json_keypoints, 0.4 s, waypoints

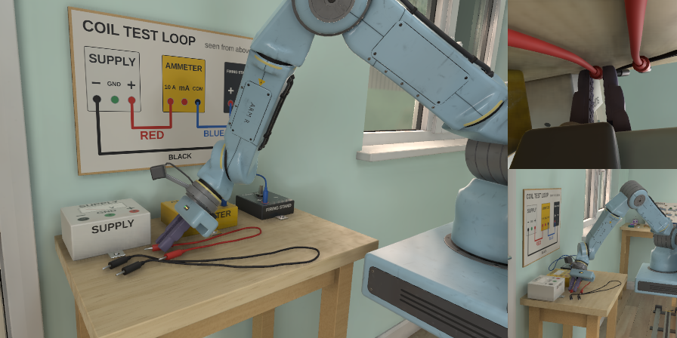R 418 466 15, 10 70 -71, -99 13 0, 10. Camera -141 685 264, 79 -58 -19, -59 -81 4
{"arm": {"points": [406.3, 382.5, 99.9, 432.9, 464.3, 14.9, 402.9, 468.4, 14.8]}}

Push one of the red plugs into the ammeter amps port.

{"arm": {"points": [432.5, 395.6, 178.4, 432.9, 453.8, 73.0, 413.2, 450.3, 72.8]}}
